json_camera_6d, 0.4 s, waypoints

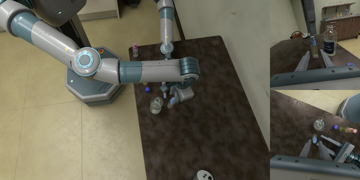R 188 32 806, 4 39 92, -33 -87 38, 35. L 190 31 905, 4 99 -13, -100 4 3, 47. Camera 903, -4 -39 -92
{"right": {"position": [0.188, 0.032, 0.806], "rotation": [-0.944, 0.316, -0.094, -0.327, -0.867, 0.376], "gripper": 0.035}, "left": {"position": [0.190, 0.031, 0.905], "rotation": [-0.031, -0.132, -0.991, -0.999, 0.042, 0.025], "gripper": 0.047}}

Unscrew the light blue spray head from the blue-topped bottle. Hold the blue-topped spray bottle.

{"right": {"position": [0.191, 0.045, 0.838], "rotation": [-0.941, 0.323, -0.097, -0.335, -0.864, 0.375], "gripper": 0.035}, "left": {"position": [0.193, 0.063, 0.901], "rotation": [-0.030, -0.132, -0.991, -0.999, 0.042, 0.025], "gripper": 0.047}}
